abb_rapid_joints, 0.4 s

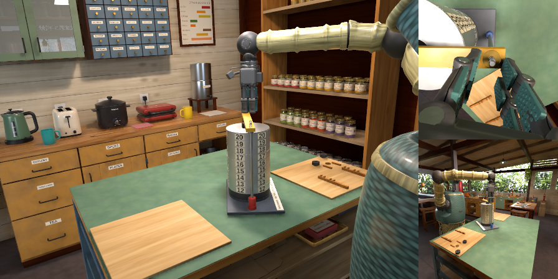R joints 133 21 60 79 -49 -89 0, 794 -43 317, 0 1 -100, 73 -68 0, 31. Torso joints 536. Camera -212 561 529, 88 -38 -27, -41 -91 -6
MoveAbsJ [133.4,20.6,60.4,78.6,-48.6,-88.7,-0.5], vmax, fine, tool0;
g_MoveTo 31.2;
Set_torso [536.0];

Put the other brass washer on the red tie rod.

MoveAbsJ [135.4,20.8,60.1,76.1,-47.2,-91.5,-2.1], vmax, fine, tool0;
